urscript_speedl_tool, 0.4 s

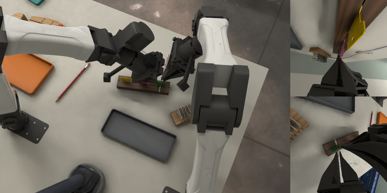R 33 757 380, -60 80 -1, -79 -59 19, 6. L -3 766 372, 67 74 -9, 15 -1 99, 0. Camera 815, -3 92 39, 100 4 0

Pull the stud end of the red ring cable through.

speedl(in_tool([0.034, -0.026, -0.014, 0.02, -0.02, 0.05]), a=5) # right
rq_move(167) # right
speedl(in_tool([0.000, 0.000, 0.000, 0.00, 0.00, 0.00]), a=5) # left
rq_move(255) # left
